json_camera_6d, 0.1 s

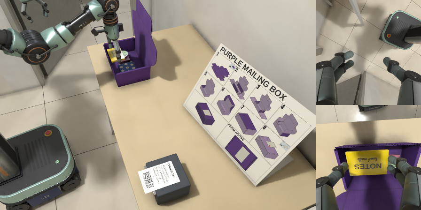R -187 -236 1122, 0 64 77, -35 -72 60, 86, tips 0 -53 145, 12 50 147, -12 50 147. L -624 -460 1314, 12 71 70, -66 58 -47, 65, tips 0 42 145, 12 -40 147, -12 -41 146. Base. Camera 1623, -1 -65 -76
{"right": {"position": [-0.187, -0.236, 1.122], "rotation": [-0.936, 0.274, -0.223, -0.353, -0.717, 0.601], "gripper": 0.086, "thumb": [0.000, -0.053, 0.145], "index": [0.012, 0.050, 0.147], "middle": [-0.012, 0.050, 0.147]}, "left": {"position": [-0.624, -0.460, 1.314], "rotation": [0.737, 0.407, -0.539, -0.665, 0.579, -0.472], "gripper": 0.065, "thumb": [0.000, 0.042, 0.145], "index": [0.012, -0.040, 0.147], "middle": [-0.012, -0.041, 0.146]}, "base": [0.000, 0.000, 0.000]}

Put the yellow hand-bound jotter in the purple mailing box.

{"right": {"position": [-0.181, -0.231, 1.130], "rotation": [-0.936, 0.273, -0.224, -0.353, -0.718, 0.600], "gripper": 0.071, "thumb": [0.000, -0.047, 0.146], "index": [0.012, 0.044, 0.147], "middle": [-0.012, 0.045, 0.147]}, "left": {"position": [-0.624, -0.460, 1.314], "rotation": [0.737, 0.407, -0.539, -0.665, 0.579, -0.471], "gripper": 0.065, "thumb": [0.000, 0.042, 0.145], "index": [0.012, -0.041, 0.147], "middle": [-0.012, -0.041, 0.147]}, "base": [0.000, 0.000, 0.000]}
